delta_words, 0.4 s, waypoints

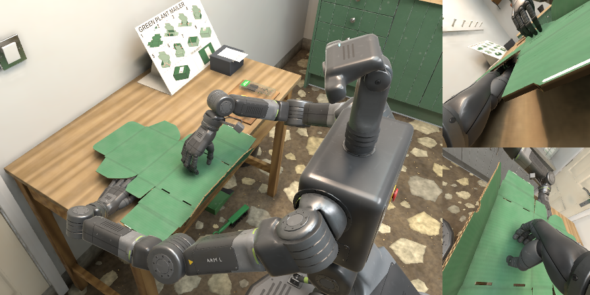R -65 896 859, 2 100 1, -73 2 -68, 41, tips 15 18 125, 21 74 125, 4 75 125, -13 76 121, -28 78 109. L -300 975 754, 17 91 39, -35 42 -84, 29, tips 56 -104 74, 26 -143 97, 4 -153 102, -18 -145 98, -40 -123 85. Base. Camera 1767, 0 69 73, 100 0 0

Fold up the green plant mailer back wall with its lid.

R left 4 down 28 near 4 tipaway 0 open 1t500500500i500501499m500502501r500499500l500500500 L right 1 up 1 ccw 1 close 1t500500500i500500500m500500500r500500500l500500501 B500500500
